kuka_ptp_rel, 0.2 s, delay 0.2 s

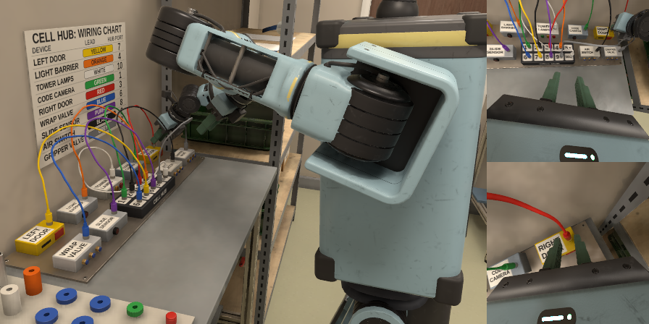R joints 81 24 -89 38 65 -39 31, 734 -321 73, 64 -5 -77, -8 -100 0, 24. L joints 110 -3 -105 101 59 -81 107, 434 -102 221, 65 -6 -75, -8 -100 1, 30. Torso joints 519. Base. Camera -64 846 546, 35 -86 -36, -91 -40 6

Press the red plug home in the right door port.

R: PTP_REL {A1 -0.13, A2 -0.32, A3 0.14, A4 -0.64, A5 0.22, A6 0.19, A7 -0.46}
